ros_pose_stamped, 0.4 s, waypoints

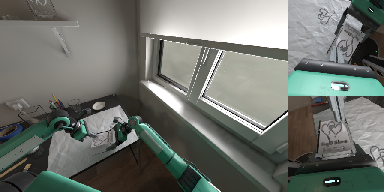R 382 311 35, -44 71 -55, 85 52 0, 93. L 367 383 89, 30 -28 -91, -62 -78 4, 3. Camera 137 24 604, 78 20 -59, 25 -97 0
right_pose: {position: {x: 0.3821, y: 0.3114, z: 0.0351}, orientation: {x: -0.431, y: -0.767, z: -0.232, w: 0.414}}
right_gripper: {position: 0.0930}
left_pose: {position: {x: 0.3671, y: 0.3826, z: 0.0887}, orientation: {x: 0.925, y: -0.318, z: 0.190, w: 0.087}}
left_gripper: {position: 0.0026}

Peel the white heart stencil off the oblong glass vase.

right_pose: {position: {x: 0.3818, y: 0.3110, z: 0.0351}, orientation: {x: -0.429, y: -0.770, z: -0.229, w: 0.414}}
right_gripper: {position: 0.0828}
left_pose: {position: {x: 0.3685, y: 0.3816, z: 0.0875}, orientation: {x: 0.925, y: -0.316, z: 0.190, w: 0.086}}
left_gripper: {position: 0.0002}
